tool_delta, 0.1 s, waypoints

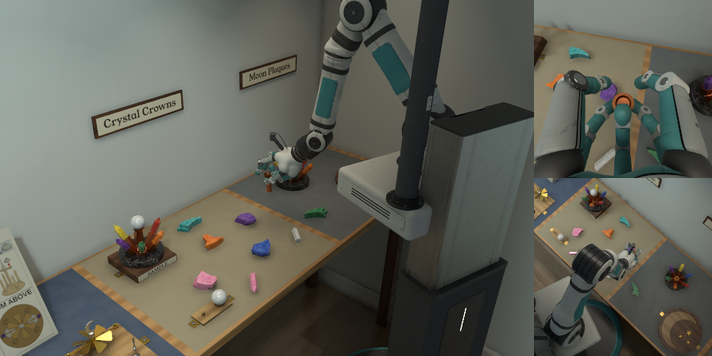R 11 807 1529, -62 71 33, 79 57 23, 35, tips 0 -41 147, 38 -12 147, 10 11 147, 12 -17 103, -13 -5 147. Camera 1776, 0 47 88, 100 -1 0

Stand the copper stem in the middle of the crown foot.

R587549512496513512486t500500501i500500500m492492494r500500501l510506494
